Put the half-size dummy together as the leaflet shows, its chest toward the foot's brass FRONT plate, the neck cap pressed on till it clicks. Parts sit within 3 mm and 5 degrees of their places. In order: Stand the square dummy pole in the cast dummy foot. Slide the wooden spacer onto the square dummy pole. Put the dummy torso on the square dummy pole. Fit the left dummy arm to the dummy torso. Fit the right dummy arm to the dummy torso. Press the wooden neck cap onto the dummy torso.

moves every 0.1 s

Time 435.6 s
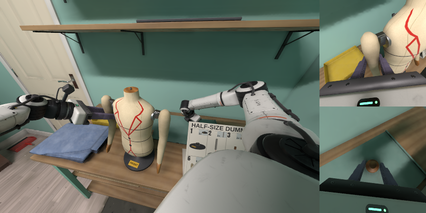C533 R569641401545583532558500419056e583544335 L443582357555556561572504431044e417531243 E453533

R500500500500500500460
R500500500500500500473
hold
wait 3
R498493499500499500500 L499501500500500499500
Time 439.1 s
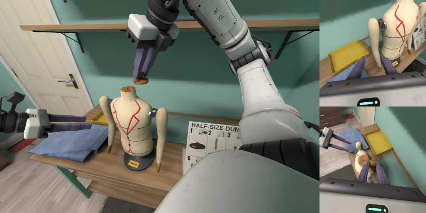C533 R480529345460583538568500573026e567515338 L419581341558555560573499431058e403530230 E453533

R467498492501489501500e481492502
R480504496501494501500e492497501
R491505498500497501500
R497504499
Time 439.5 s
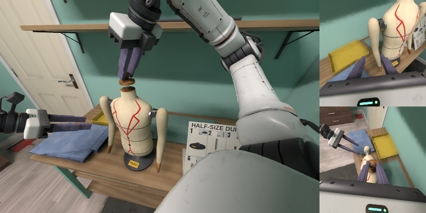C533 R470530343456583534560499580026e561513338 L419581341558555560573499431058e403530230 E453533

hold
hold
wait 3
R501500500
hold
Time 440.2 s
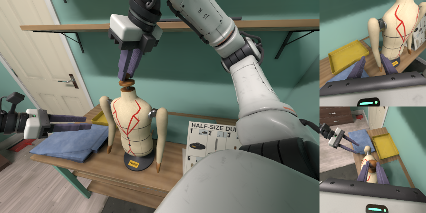C533 R470530343455583534560500580026e561513339 L419581341558555560573499431058e403530230 E453533

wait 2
R500501500
R499503500
R499506500
R499507500
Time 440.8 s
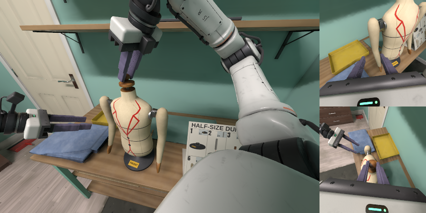C533 R470531343455583534560500580026e562514339 L419581341558555560573499431058e403530230 E453533

R500507500
R500507500
R500508500
R500508500
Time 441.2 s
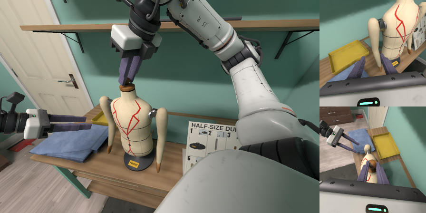C533 R469535343455583534560500580026e562515339 L419581341558555560573499431058e403530230 E453533

R500508500501500500500
R500510500
R500513500
R500514501
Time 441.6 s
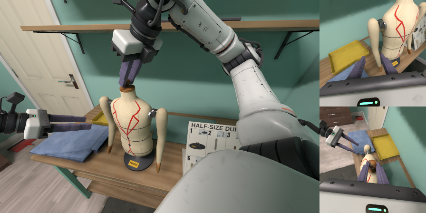C533 R469536343454581536560499580026e563517340 L419581341558555560573499431058e403530230 E453533

hold
hold
R500512502498500496500
R500509501
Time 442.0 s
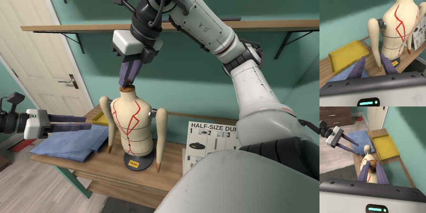C533 R469536343453581536560499580026e563517340 L419581341558555560573499431058e403530231 E453533

R501506501
R501502501
R500499501 L500500501
R500497500
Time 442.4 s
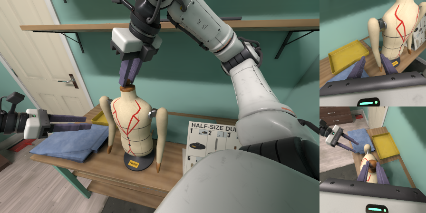C533 R469535343455582535560499580026e562516339 L419581341558555560573499431058e403530230 E453533

R500496500
hold
hold
hold
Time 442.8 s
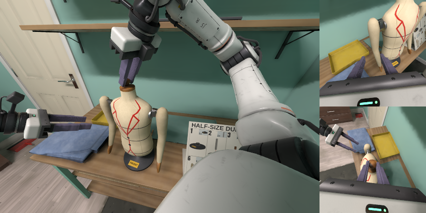C533 R469535343456583534560499580026e562515339 L419581341558555560573499431058e403530230 E453533

hold
R500497499501500501534
hold
R501497499
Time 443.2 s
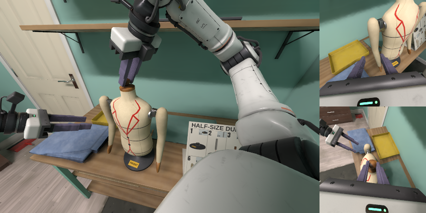C533 R469535343455582535560499580037e562515339 L419581341558555560573499431058e403530230 E453533

hold
hold
hold
R500501500
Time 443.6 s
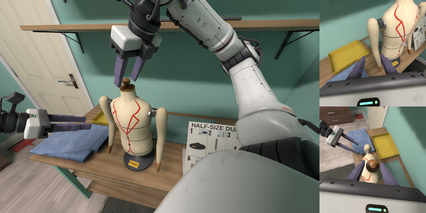C533 R469534343455582535560498580060e562515339 L419581341558555560573499431058e403530230 E453533

R502496498
R504490497
R506486496
R507486496
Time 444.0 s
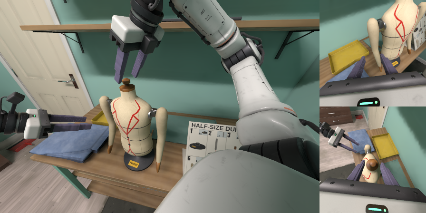C533 R471530341455582535560498580060e562514339 L419581341558555560573499431058e403530230 E453533

R506489496
R505491497
hold
hold
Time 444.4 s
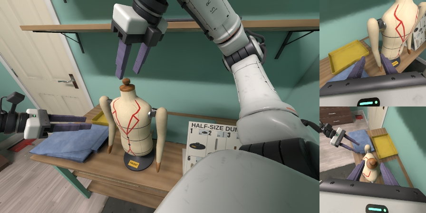C533 R473527340455582535560498580060e562513338 L419581341558555560573499431058e403530230 E453533

hold
R500500500
hold
hold
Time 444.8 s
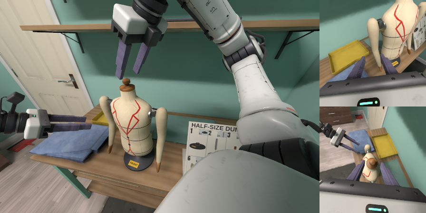C533 R473527340456583535560498580060e562512338 L419581341558555560573499431058e403530230 E453533

hold
hold
hold
hold
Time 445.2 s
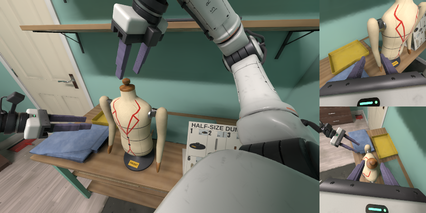C533 R473527340456583535560498580060e562512338 L419581341558555560573499431058e403530230 E453533

done
